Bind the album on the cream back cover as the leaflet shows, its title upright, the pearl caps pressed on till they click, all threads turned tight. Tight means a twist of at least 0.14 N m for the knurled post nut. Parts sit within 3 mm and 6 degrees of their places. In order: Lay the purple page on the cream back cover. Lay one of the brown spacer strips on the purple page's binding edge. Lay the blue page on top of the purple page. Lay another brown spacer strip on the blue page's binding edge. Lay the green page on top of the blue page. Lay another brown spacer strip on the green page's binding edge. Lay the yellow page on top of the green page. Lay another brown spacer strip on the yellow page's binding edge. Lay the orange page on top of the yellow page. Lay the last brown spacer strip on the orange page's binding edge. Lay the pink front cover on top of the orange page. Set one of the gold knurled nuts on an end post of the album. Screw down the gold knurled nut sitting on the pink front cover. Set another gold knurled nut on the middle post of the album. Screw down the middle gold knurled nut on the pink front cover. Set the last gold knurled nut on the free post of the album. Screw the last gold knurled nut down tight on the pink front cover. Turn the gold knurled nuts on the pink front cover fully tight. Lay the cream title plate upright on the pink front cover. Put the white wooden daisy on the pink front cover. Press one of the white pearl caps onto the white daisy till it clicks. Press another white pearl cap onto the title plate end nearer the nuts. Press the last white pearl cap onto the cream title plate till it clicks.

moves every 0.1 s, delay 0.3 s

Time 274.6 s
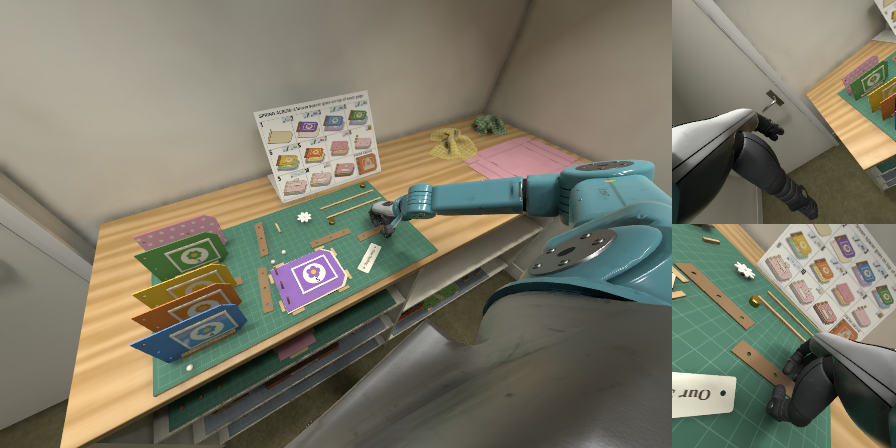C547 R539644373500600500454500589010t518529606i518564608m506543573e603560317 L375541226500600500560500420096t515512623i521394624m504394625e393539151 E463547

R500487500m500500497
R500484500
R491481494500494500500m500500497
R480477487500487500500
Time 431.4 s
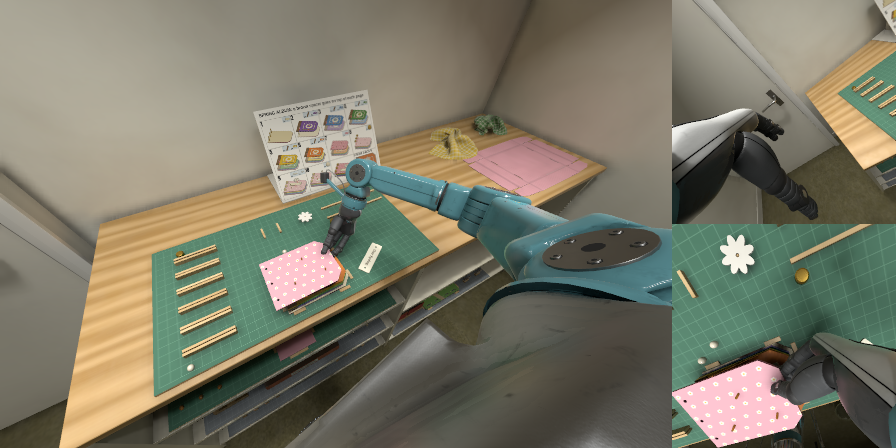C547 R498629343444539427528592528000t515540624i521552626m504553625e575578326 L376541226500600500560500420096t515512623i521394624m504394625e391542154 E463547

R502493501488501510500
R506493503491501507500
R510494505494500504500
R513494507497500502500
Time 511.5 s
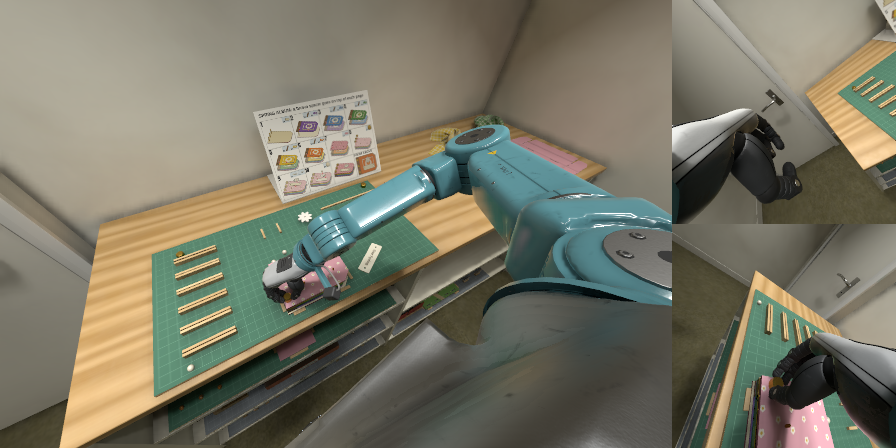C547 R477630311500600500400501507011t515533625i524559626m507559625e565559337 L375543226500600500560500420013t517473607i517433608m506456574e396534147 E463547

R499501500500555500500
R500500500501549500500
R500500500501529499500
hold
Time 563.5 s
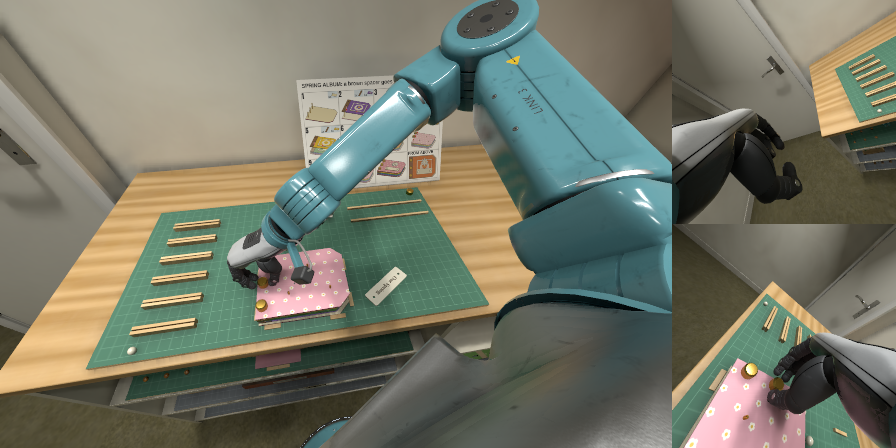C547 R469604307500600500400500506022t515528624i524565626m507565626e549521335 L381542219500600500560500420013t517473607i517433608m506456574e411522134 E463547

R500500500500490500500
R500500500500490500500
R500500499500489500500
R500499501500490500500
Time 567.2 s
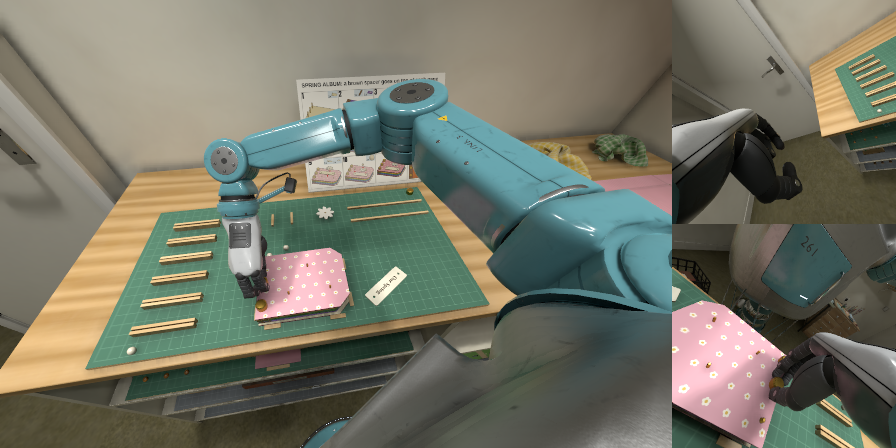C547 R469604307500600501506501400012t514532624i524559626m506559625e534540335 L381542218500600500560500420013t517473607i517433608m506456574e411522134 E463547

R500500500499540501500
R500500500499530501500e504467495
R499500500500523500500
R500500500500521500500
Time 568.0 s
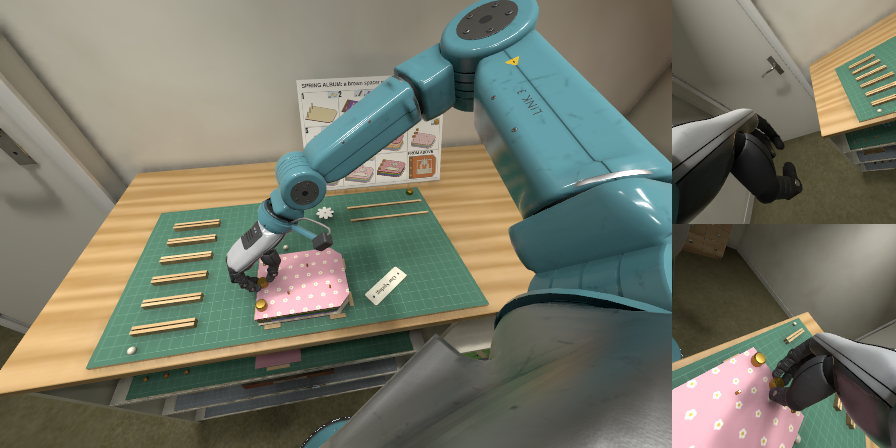C547 R469605307500600501407500463012t514532624i524559626m507559625e549519335 L381542219500600500560500420013t517473607i517433608m506456574e411522134 E463547

R500500501500539501500
R500500501500547500500
R499500501500553500500
R499500501500555500500e453514495
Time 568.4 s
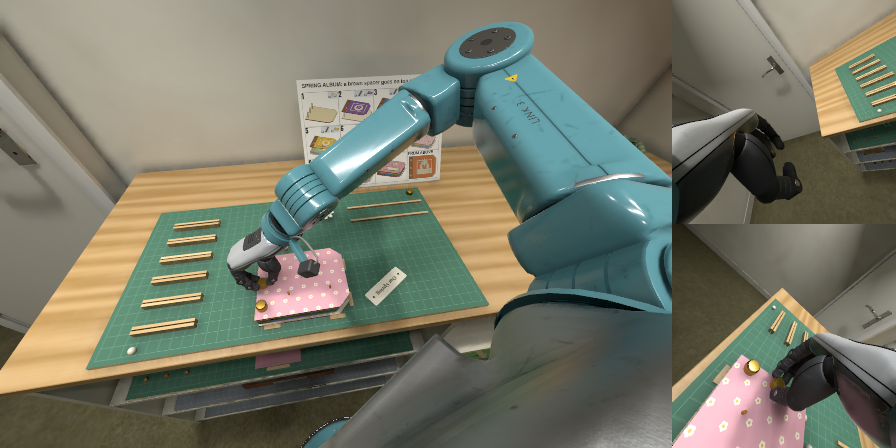C547 R469605306501600500400501495011t513533624i524559626m507560625e553529337 L381542219500600500560500420013t517473607i517433608m506456574e410522134 E463547

R500500501501556500500e444506489
R500500501501556500500e445506485
R500500500500555499500e448496481
R500501500500555499500e450484477
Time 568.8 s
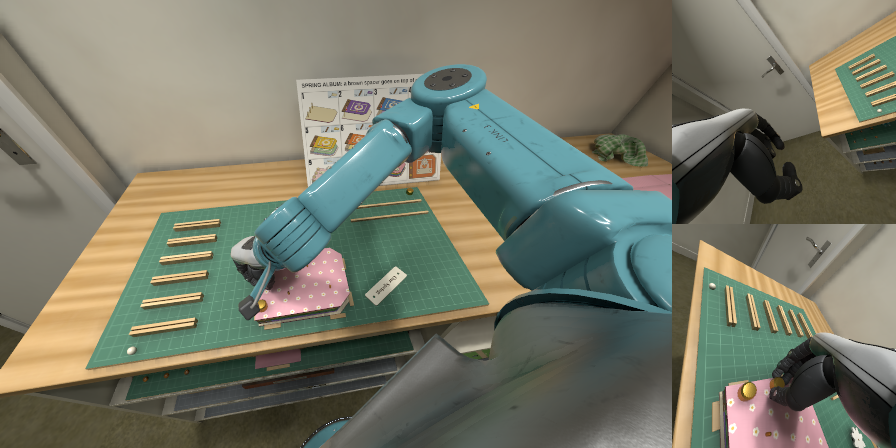C547 R469605307500600499420501560012t514533624i524559626m507560625e541537337 L381542219500600500560500420013t517473607i517433608m506456574e410522134 E463547

R500500500501545498500
R501500500501524498500e482498490
R501500500500508499500
hold
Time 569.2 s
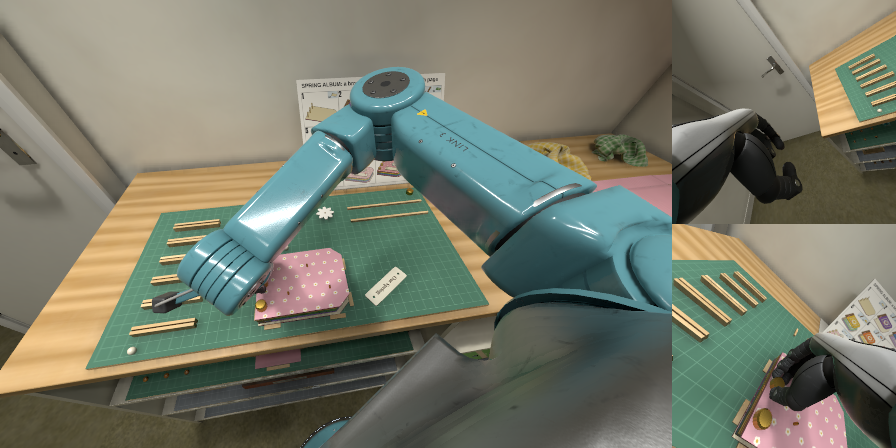C547 R469605307499600499488501599011t514533624i524559626m507560625e519535330 L381542219500600500560500420013t517473607i517433608m506456574e410522134 E463547

hold
R500499500500497500500t502509498i499495499m500496499
R500499500500491500500t500501500i500499500m500499500
R500499500500473500500t500499500i500501500m500501500
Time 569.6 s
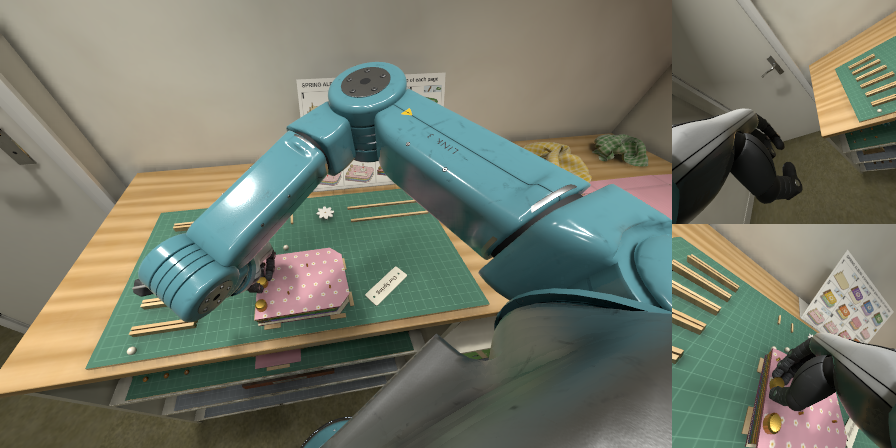C547 R469604307500600500520500598012t514533624i524559626m507560625e515534327 L381542218500600500560500420013t517473607i517433608m506456574e410522134 E463547

R500499500500455500500t500499500i500501500m500501500e529486513
R501499500500446500500t500499499i500502499m500502499
R501499500500445500500t500498499i500503499m500502499e548486516
R500500500500445500500t500497500m500503500
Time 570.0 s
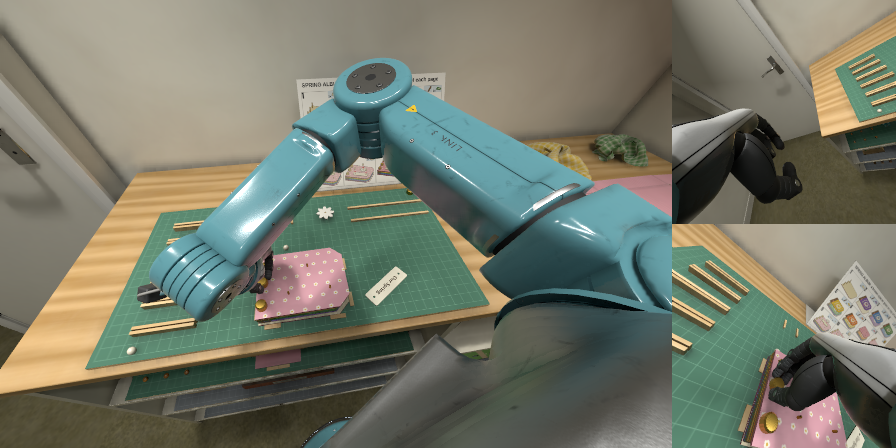C547 R469604307500600500501500600014t514531625i524560626m507560626e518533329 L381542218500600500560500420013t517473607i517433608m506456574e411522134 E463547

R500500500500444500500m500502500e552490510
R501500500500444500500t500500501i500503500
R501500500500448500500t501501500i500502500e532482500
R500499501499463501500
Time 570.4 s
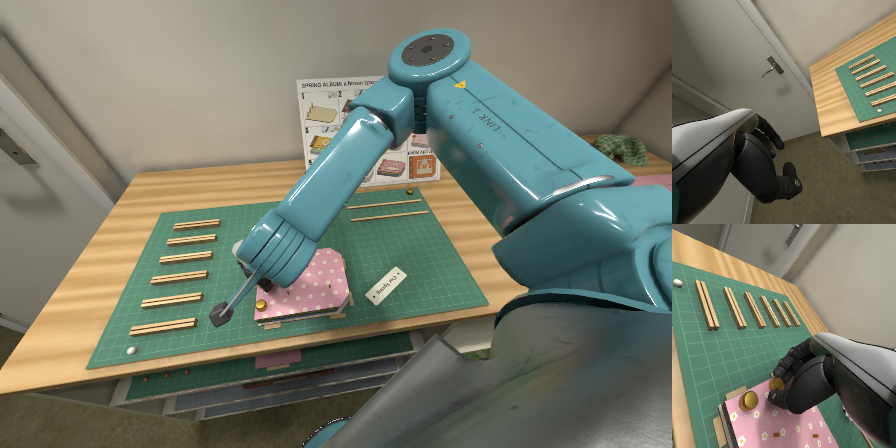C547 R469604307500600500429500570019t514529624i524563625m507563625e536528335 L381542219500600500560500420013t517473607i517433608m506456574e411522134 E463547

R499499501499479501500
R499500501499488500500
R499500501499490500500
R500500500500490500500
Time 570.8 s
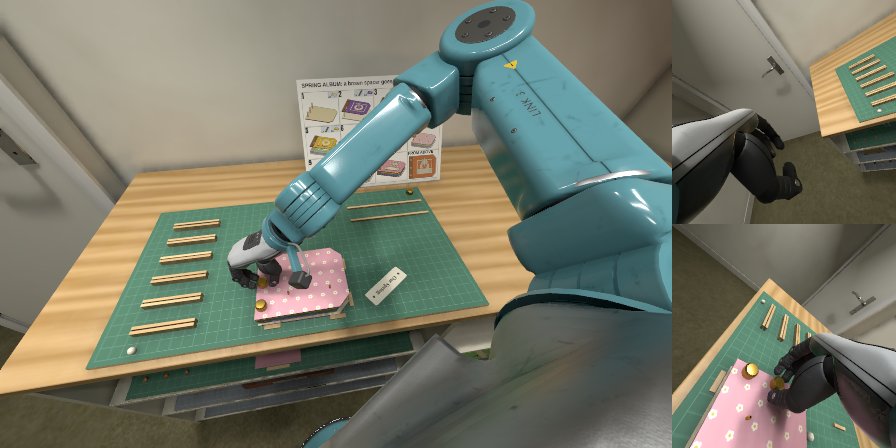C547 R469604306500600501400500506021t515529624i524565625m507564625e550521336 L381542219500600500560500420013t517473607i517433608m506456574e410522134 E463547

R500500500500489500500
R500500500500489499500
R500500500500489499500
R500500501500490500500e486482490
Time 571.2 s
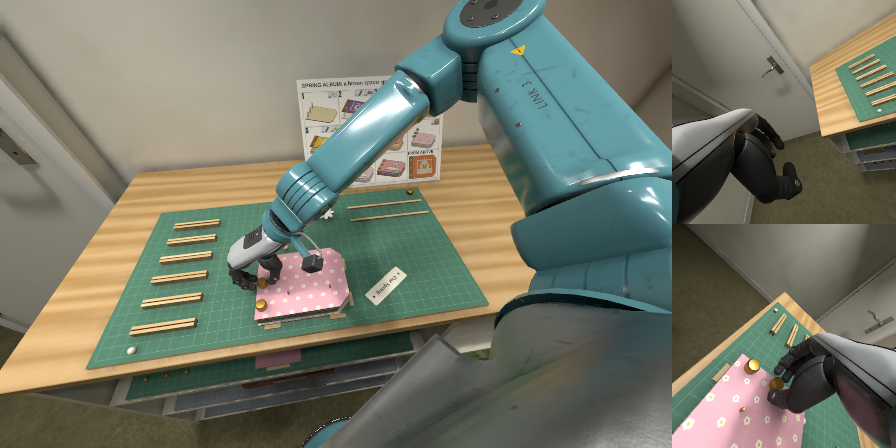C547 R469604307500600500401500489021t515529624i524565625m507564625e549517334 L381542219500600500560500420013t517473607i517433608m506456574e410522134 E463547

R499500501500489500500e497499499
R499500501501485500500
R500500499500480500500
R501500500500477500500e522555518
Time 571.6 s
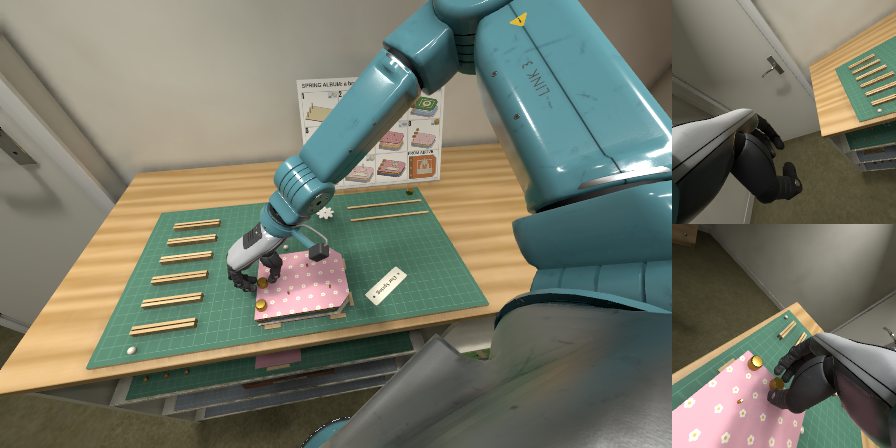C547 R469604307500600500404500473021t515529624i524565625m507564625e543508330 L381542219500600500560500420013t517473607i517433608m506456574e411522134 E463547

R501500500500476500500
R501501501500474500500e502538506
R500501501500463500500
R500501501500451500500
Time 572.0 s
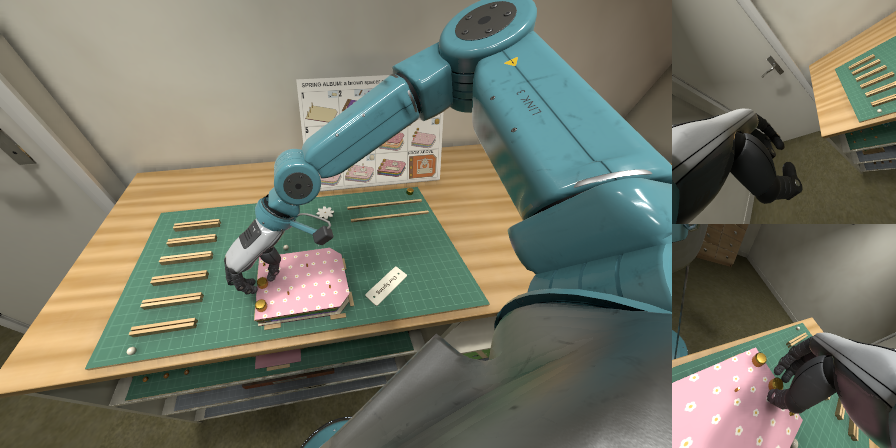C548 R469604306500600500414500448021t515529624i524565625m507564625e550524336 L381542218500600500560500420013t517473607i517433608m506456574e410522134 E463547

R499500499500445500500e458517495
R499500499500444500500
R500500499501444500500e450504487
R500501500501444500500
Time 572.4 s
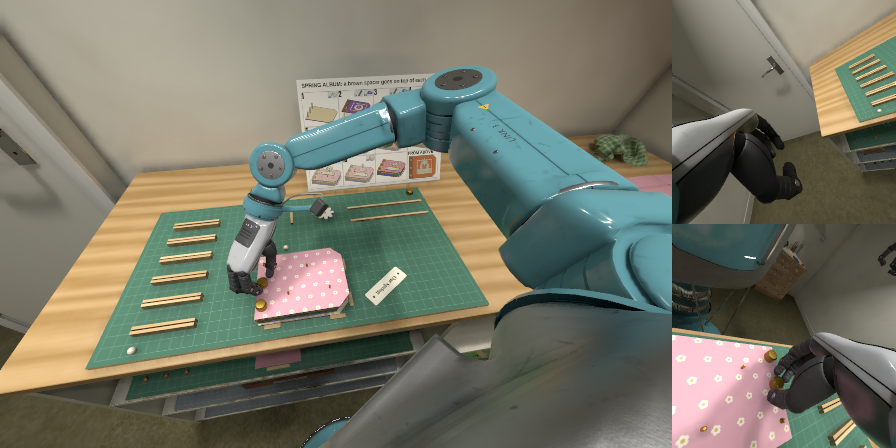C548 R469604307500600500453500412021t515529624i524565625m507564625e545539338 L381542219500600500560500420013t517473607i517433608m506456574e410522134 E463547

R500500500502444500500e454494481
R499500500502449499500
R499500501502469499500
Re491496495
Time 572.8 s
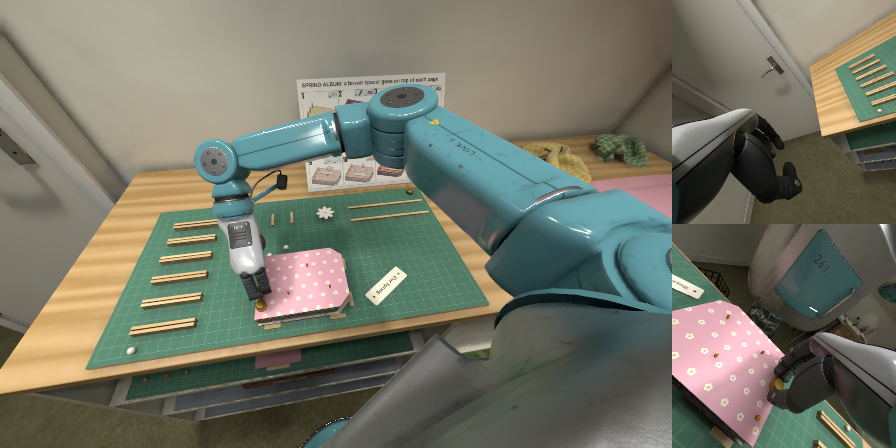C547 R469604307499600499533499405021t515529624i524565625m507564625e526542333 L381542219500600500560500420013t517473607i517433608m506456574e410522134 E463547

R501501501502498500500
R500500500
Rt500503500i500497500m500498500
R500500501500501500500t500505500i500495500m500496500
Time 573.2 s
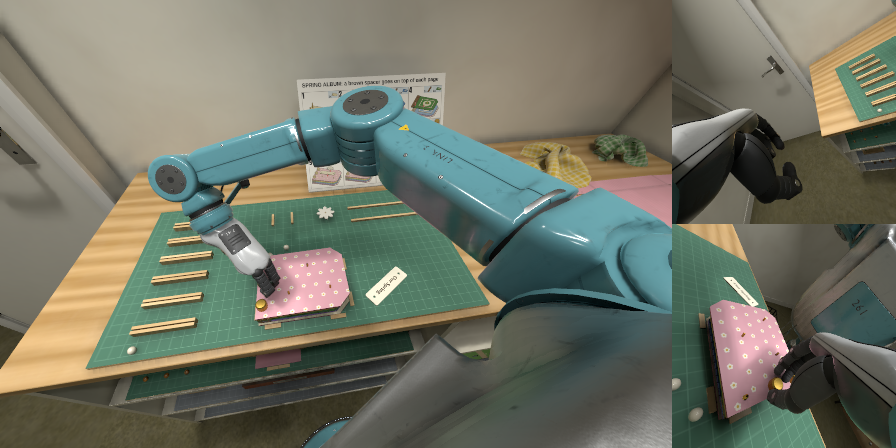C547 R469604307500600499572499431021t515529624i524565625m507564625e516540328 L381542219500600500560500420013t517473607i517433608m506456574e411522134 E463547

R500501501500502500500i500495500
R500501500500503500500t500499500i500495500m500496500
R500501500500504500500i500495500m500501500
R500501500500507500500t501506498i499498499m500499499
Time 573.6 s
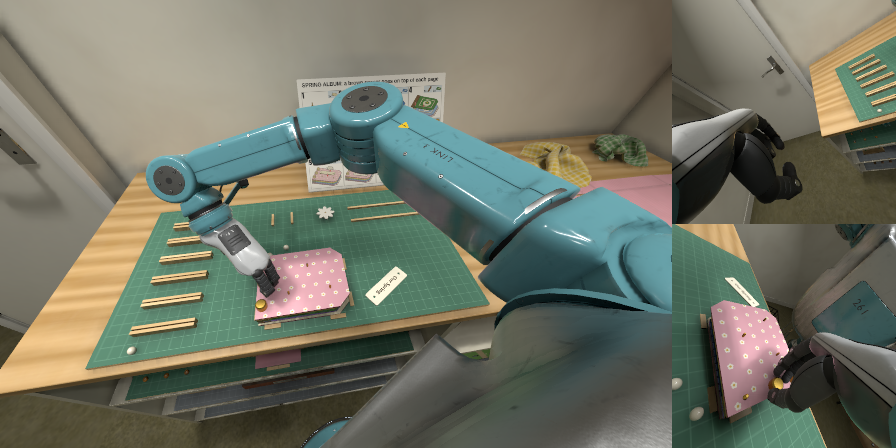C547 R469604307500600500573500431017t515530624i524563625m507562625e515540328 L381542218500600500560500420013t517473607i517433608m506456574e410522134 E463547

R500500500500515500500t501513497i498496498m499496498
R500500500500532500500e522499511
R500500500500547500500i499495498
R501500500500553501500e545498518
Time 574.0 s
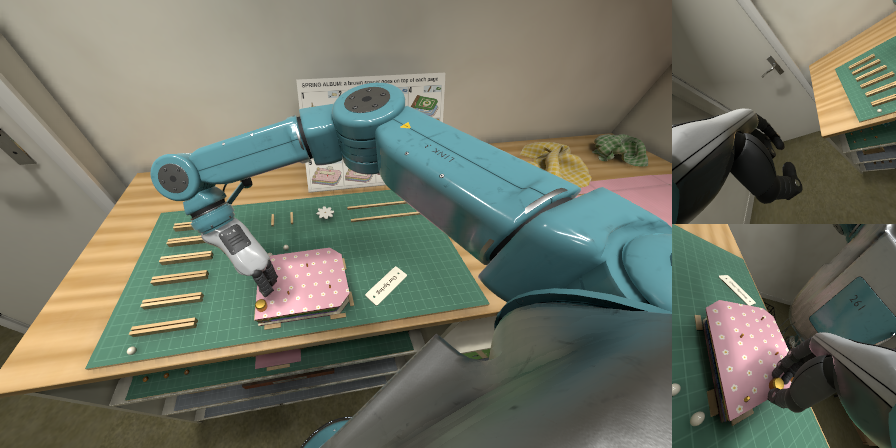C547 R469604307500600500568500426015t515530624i524559626m507561625e516540328 L381542218500600500560500420013t517473607i517433608m506456574e410522134 E463547

R500500500499554501500t502511497i499494498m500495498
R500500500499554500500t503513496i499494498m500494498e548492512
R500500500499554500500t503515496i499493498m500493498
R500500500500551501500e536479503
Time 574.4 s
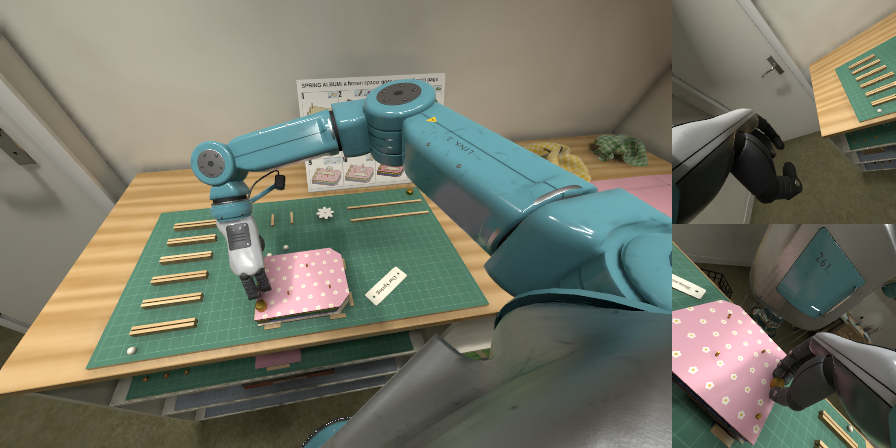C547 R469604307500600501514501401012t514533624i524559625m506561625e529540334 L381542219500600500560500420013t517473607i517433608m506456574e410522134 E463547

R500500501500548501500
R500500500499538501500t502514495
R499500500499526501500e504474496
R499500500500520500500e493468493
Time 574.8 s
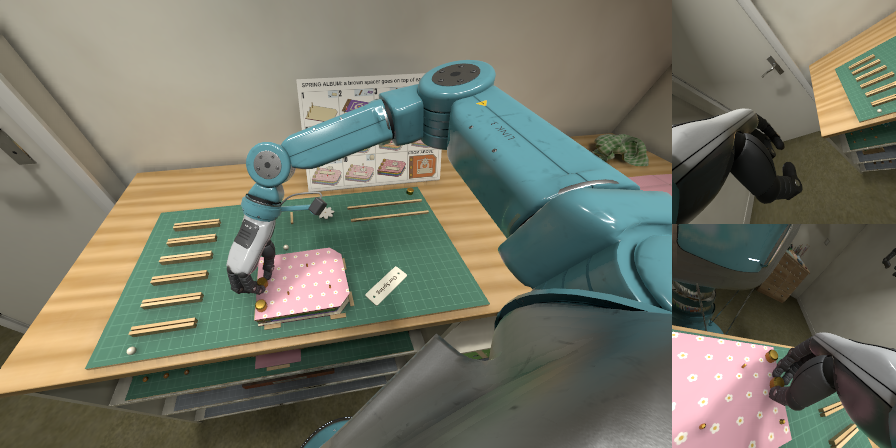C548 R469604307501600501440501420012t514533624i524560625m506560625e547534338 L381542218500600500560500420013t517473607i517433608m506456574e410522134 E463547

R499500500500519500500e486463489
R500500500500518500500e487468489
R501500499499518499500e495487495
R501501498499524499500e513521508 Le500500500
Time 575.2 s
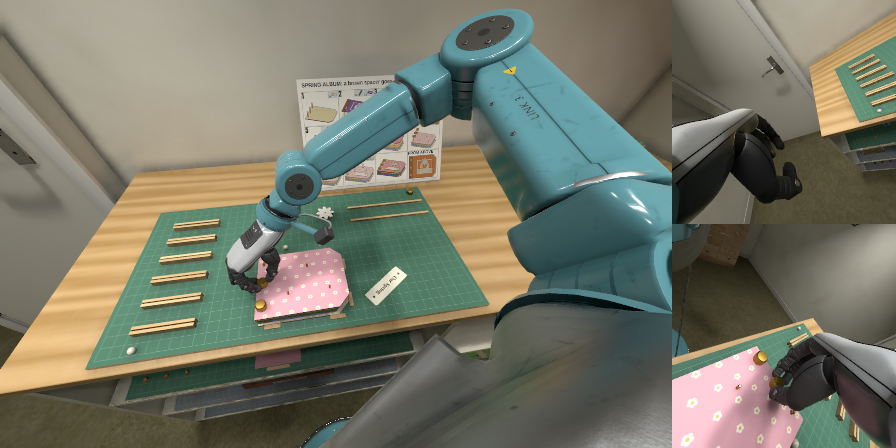C548 R469604307500600500411500454012t514533624i524560625m506560625e550522336 L381542219500600500560500420013t517473607i517433608m506456574e410522134 E463547

R500501499500531500500e520545514
R500500501500536501500e515548512
R500500502500543500500
R500500502500551500500m500492496
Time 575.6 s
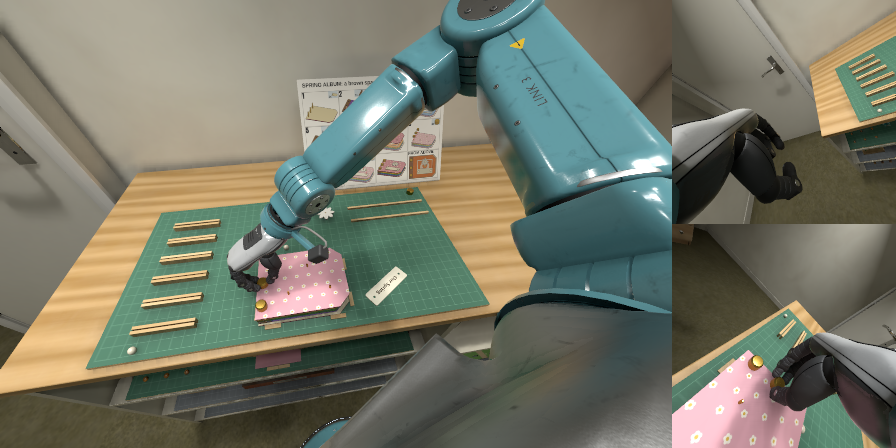C547 R469605306501600500402501481011t514533624i524559625m506561625e549518334 L381542219500600500560500420013t517473607i517433608m506456574e411523134 E463547

R499500501500555500500e460516498
R499500501500555500500
R500500500500555500500e445506487
R500500500500555500500e448504484
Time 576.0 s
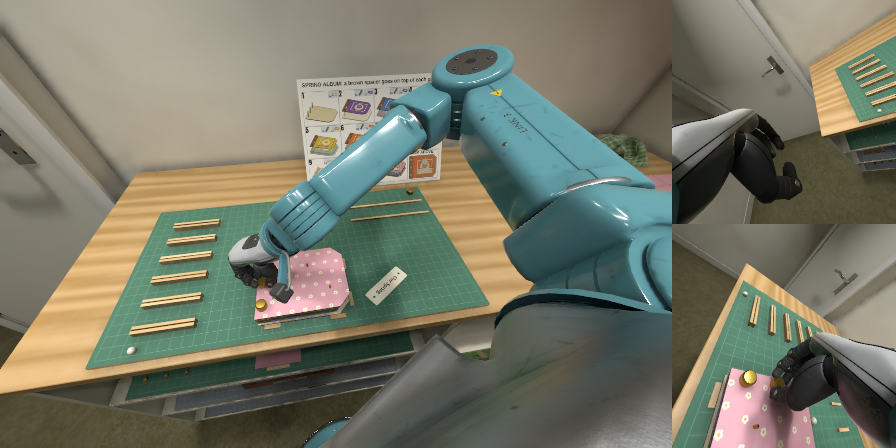C547 R469604307501600500409501542011t514533624i524559625m506561625e548533338 L381542218500600500560500420013t517473607i517433608m506456574e410523134 E463547

R500501500500555499500e449494479
R501500500500553499500e456489478
R501500499501537499500
R501500499500516499500
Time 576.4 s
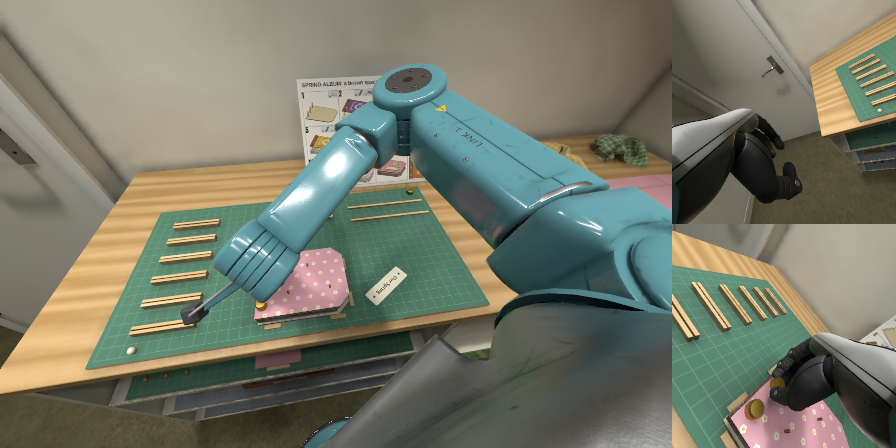C547 R469605307499600499467501594011t514533624i524559625m506560625e527537333 L381542218500600500560500420013t517473607i517433608m506456574e410523134 E463547

hold
hold
R500499500500497499500t503512496i498494498m500494497
R500499500500491500500t501505499i499498499m500497499
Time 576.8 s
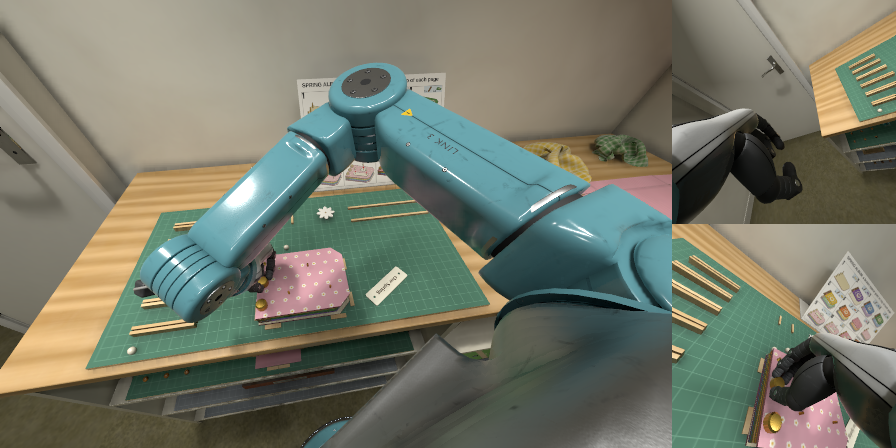C547 R469605307499600500519500598011t514533624i524559625m506561625e515535327 L381542218500600500560500420013t517473607i517433608m506456574e410523134 E463547

R500499500500473500500t499500500i500501500m500501500e515488507
R500499500500455500500t499499500m500501500
R500499500500446500500t500499500i500501500m500502500e540484516
R501499500500445500500t500498500i500502500m500502500
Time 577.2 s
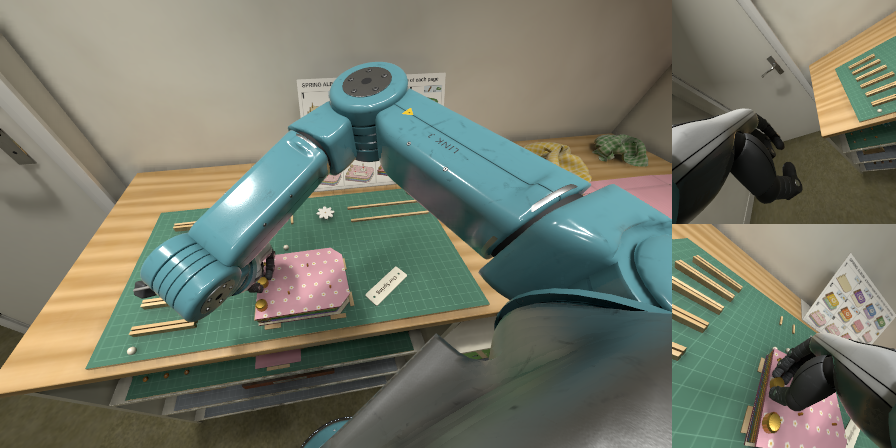C547 R469604307500600500514500599012t515533624i524560625m506561625e516534328 L381542219500600500560500420013t517473607i517433608m506456574e410523134 E463547

R501499500500444500500i500502500m500502500e552489514
R500500500500444500500
R500500500500444501500i500502500e546488505
R501500501499448501500
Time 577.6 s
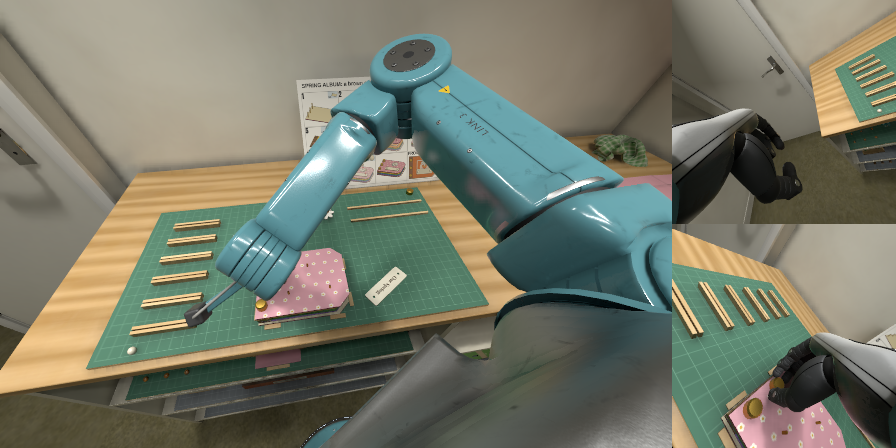C547 R469605307501600500445500583017t514530624i524561625m506563625e531528334 L381542219500600500560500420013t517473607i517433608m506456574e410523134 E463547

R500499501499463501500t501499500
R499499501499480501500
R499499501499488500500
R500500500500490500500i499501500m500501500
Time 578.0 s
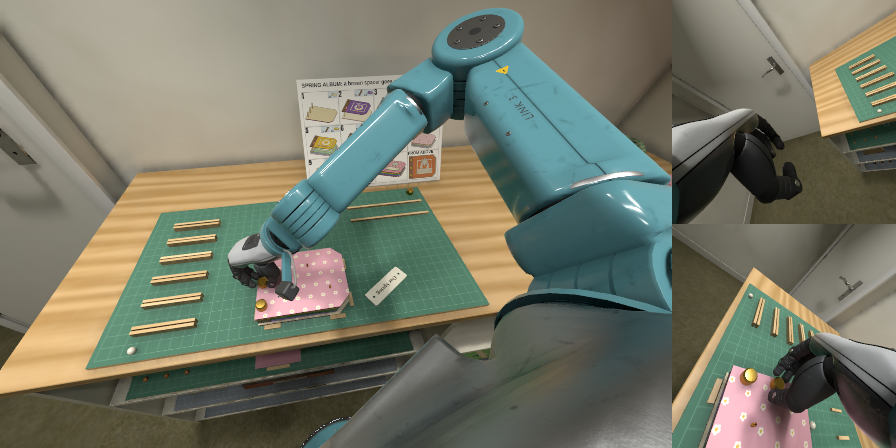C547 R469605306501600501402501518019t514530624i524564625m506564625e549523336 L381542219500600500560500420013t517473607i517433608m506456574e410523134 E463547

R500500500500491500500
R500500500500490499500
R500500500500490500500
R500500499500490500500
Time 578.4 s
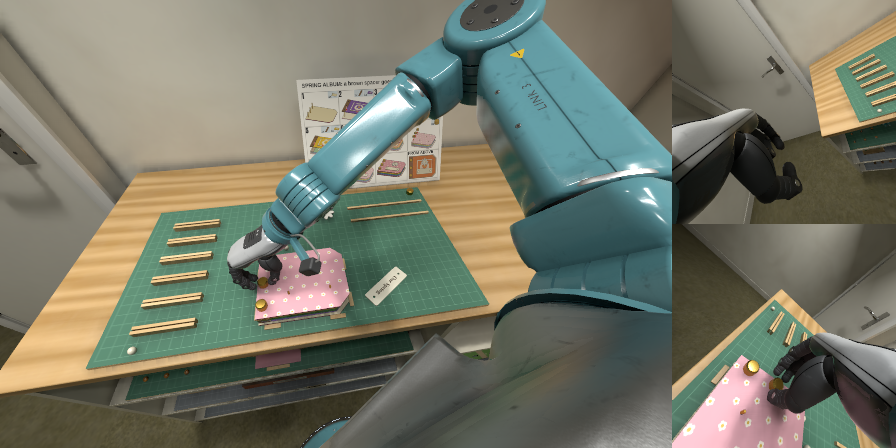C547 R469604307500600500400500493021t515529624i524564625m506564625e549518335 L381542219500600500560500420013t517473607i517433608m506456574e410523134 E463547

R500500501500490500500
R499500502500491500500e487484491
R499500501500489500500e505509505
R500501500500484500500
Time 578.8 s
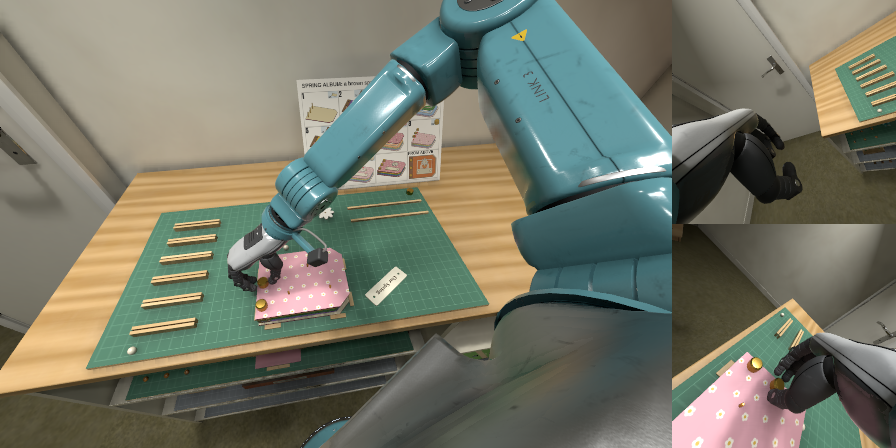C547 R469604307500600500402500480021t515529624i523565625m506565625e546512332 L381542219500600500560500420013t517473607i517433608m506456574e410523134 E463547

R501500500500479500500e524553520
R501500500500476500500e517551515
R500500500500476500500e508543509
R500501500500471500500e499541506
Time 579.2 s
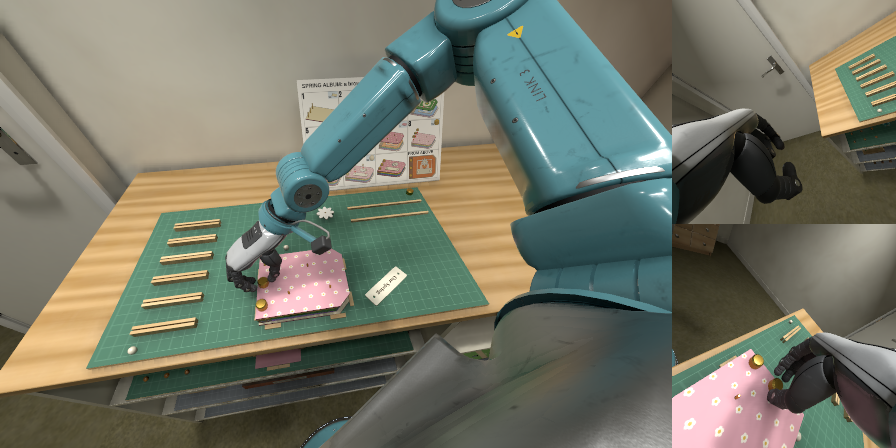C547 R468604307500600500408500461021t515529624i523565625m506565625e546515333 L381542219500600500560500420013t517473607i517433608m506456574e410523134 E463547

R500500501501459500500 Le502497499
R500501500501448500500
R499500500500444500500
R500501499500444499500e452510490
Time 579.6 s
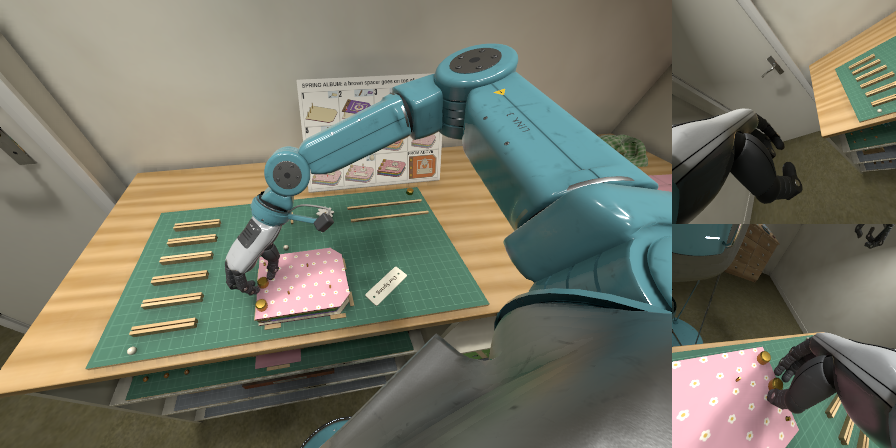C547 R469604307500600500428500430021t515529624i523565625m506565625e551534338 L381542218500600500560500420013t517473607i517433608m506456574e410523134 E463547

R500500500501444500500
R500500500501444500500e450499482
R500501500502444499500e453492479
R499500500502454499500
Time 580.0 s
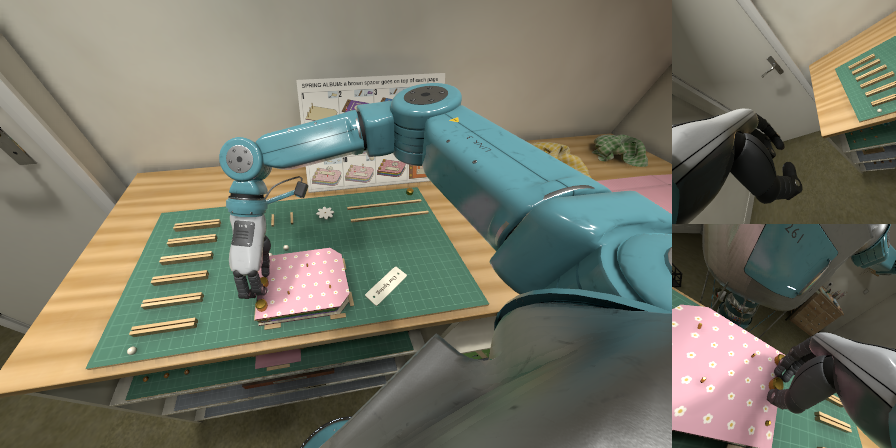C547 R469604307500600499499499400021t515529624i523565625m506565625e534542336 L381542219500600500560500420013t517473607i517433608m506456574e411522134 E463547

R499500501502476499500
R500500501502493500500
hold
hold
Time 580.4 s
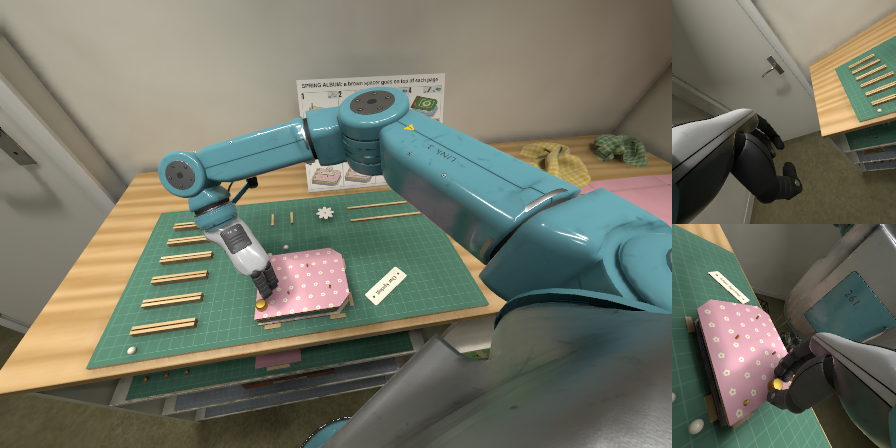C547 R469604307500600498568499427022t515528624i523565625m506565625e517541328 L381542219500600500560500420013t517473607i517433608m506456574e411522134 E463547

R500501501500501500500t500505500i500495500m500496500
R500501501500502500500
R500501500500503500500t500505500i500495500m500496500
R500501499500503500500t500499500i500495500m500496500
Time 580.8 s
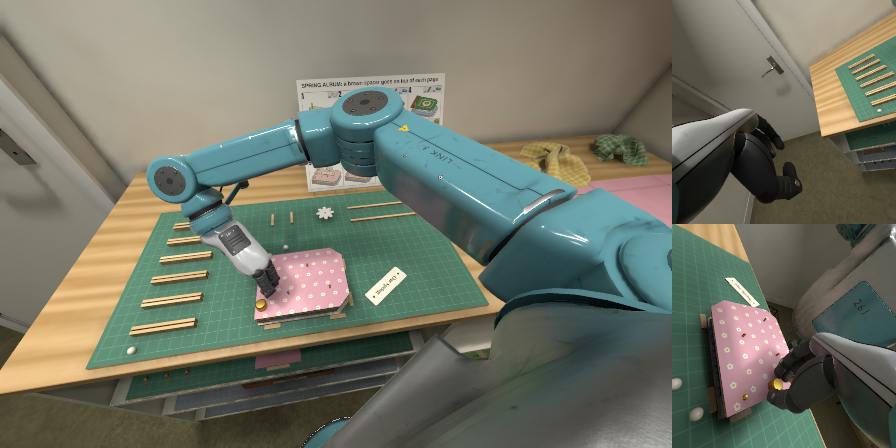C547 R469604307500600500573500432022t515528624i523565625m506565625e515541328 L381542219500600500560500420013t517473607i517433608m506456574e411522134 E463547

R500500500500507500500i500499500m500496501
R500500500500514500500m500495500
R500501500500530500500t501508498i500496499m500499499e520499511
R500501501500546500500t501514497i499493498m500497497
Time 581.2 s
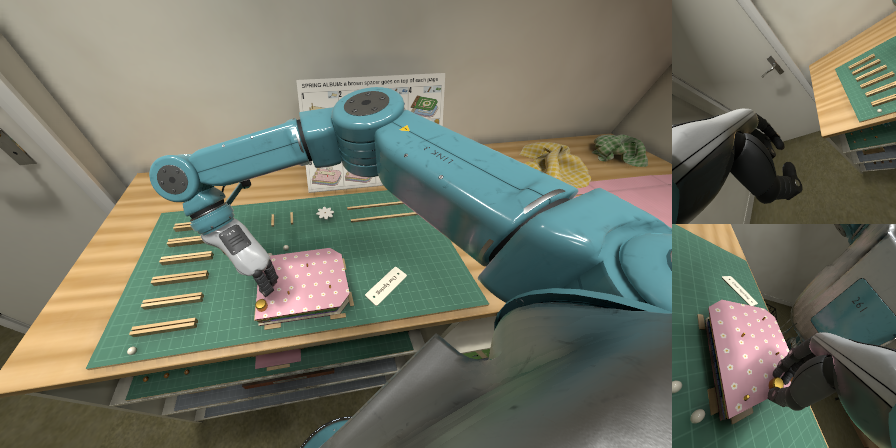C547 R469604307500600500570500429015t515531625i524560626m506561625e516541328 L381542219500600500560500420013t517473607i517433608m506456574e411522134 E463547

R500500501500553500500t502518495i498491497m499495497e543497517
R500500500499555500500i498491497m499493497
R500500500499555501500t504516495e548492512
R500500500499554501500
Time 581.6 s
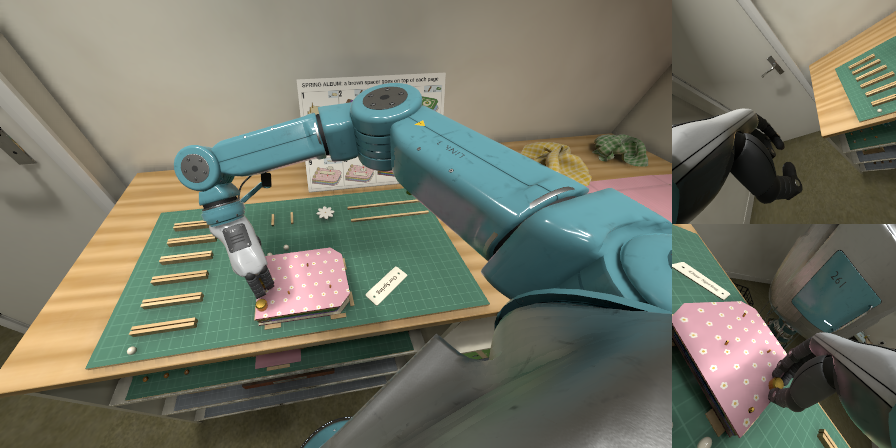C547 R469604307500600500536500407013t514531624i524559626m507559625e525541332 L381542218500600500560500420013t517473607i517433608m506456574e411522134 E463547

R500499500500551501500m500494497
R500500500500549501500e529475501
R500499500499540501500
R500499499499529501500e504467495
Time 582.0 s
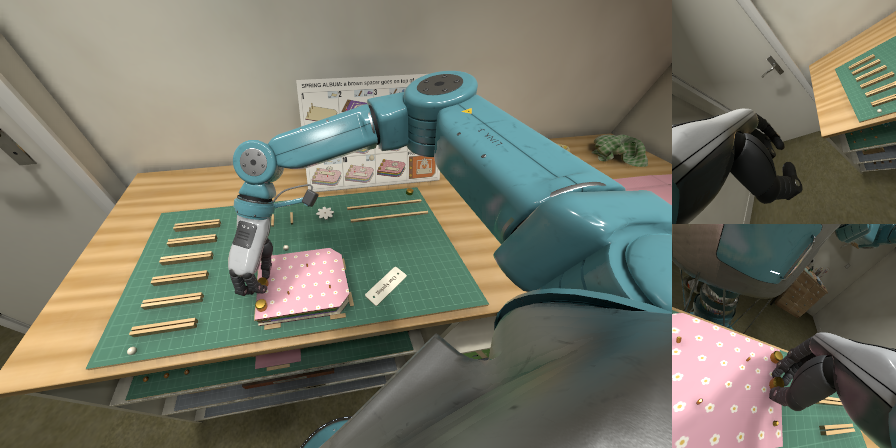C547 R469605307500600501458501409011t514533624i524559626m506559625e544538337 L381542219500600500560500420013t517473607i517433608m506456574e411522134 E463547

R500499499499523500500
R500499500499522500500
R500500499499521500500t503513496m500495498e494479494
R501500498499524499500e506508502 Le500501500
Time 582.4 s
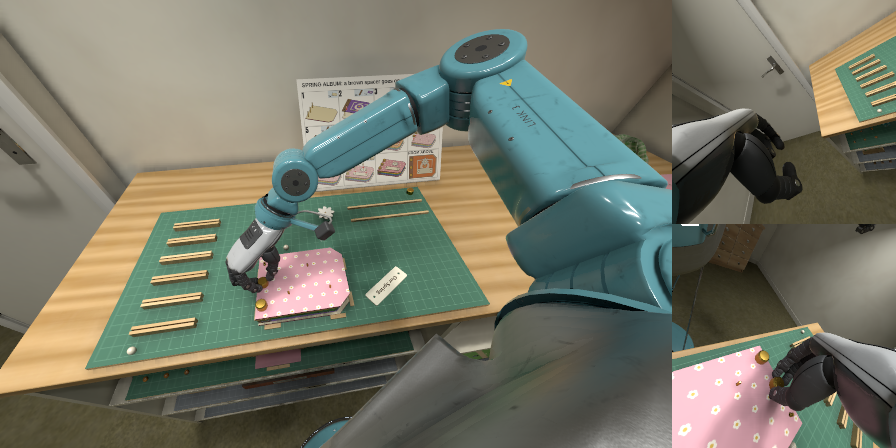C548 R469605307500600501414500448011t514533624i524559626m506559625e551526337 L381542218500600500560500420013t517473607i517433608m506456574e411522134 E463547

R500500498499529499500t504514496e517534510
R500500501500534500500t504515495i498491496m500493497e515545510
R500500501501539501500
R500500501501547501500
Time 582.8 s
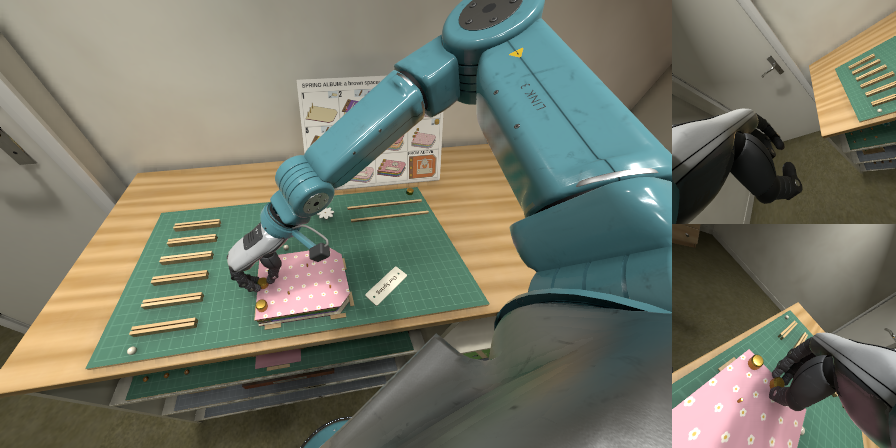C547 R469605306501600500402501478011t514533624i524558626m506560625e550520335 L381542219500600500560500420013t517473607i517433608m506456574e411522134 E463547

R499499501500553500500e465517499
R499499501500555500500
R499499501500556500500e446506490
R500500501500556500500e445505485
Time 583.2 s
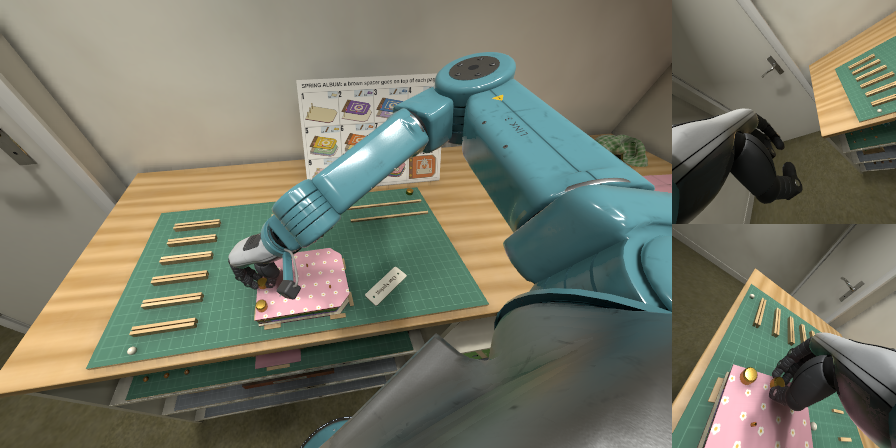C547 R469605307500600500406500534011t515533624i524559625m506560625e550535338 L381542219500600500560500420013t517473607i517433608m506456574e411522134 E463547

R500500500501555499500e447495481
R501500500500555499500e451485477
R501499500501545499500e464489481
R501499499501524499500
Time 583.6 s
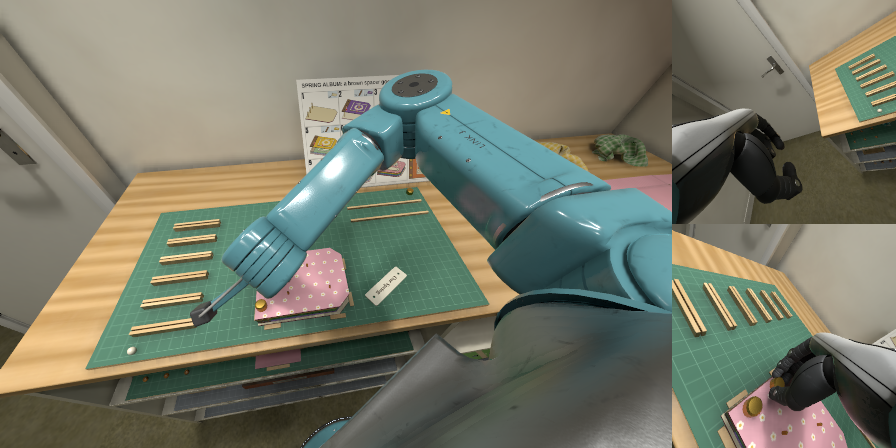C547 R469605307499600499460501591011t515533624i524558625m506560625e530538334 L381542219500600500560500420013t517473607i517433608m506456574e411522134 E463547

R501499500500507499500
R501499500
hold
hold
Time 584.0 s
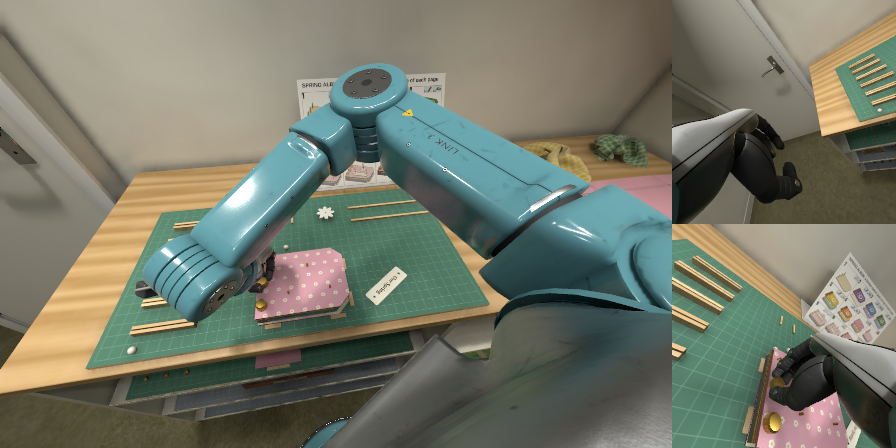C547 R469605307499600500518500598011t515533624i524559625m506560625e516535327 L381542219500600500560500420013t517473607i517433608m506456574e411522134 E463547

R500499500500497500500t503512497i498492498m500495498
R500498500500491500500t501505499i499497499m500498499
R500498500500474500500t500499500i500501500m500501500
R500498500500456500500e528484512
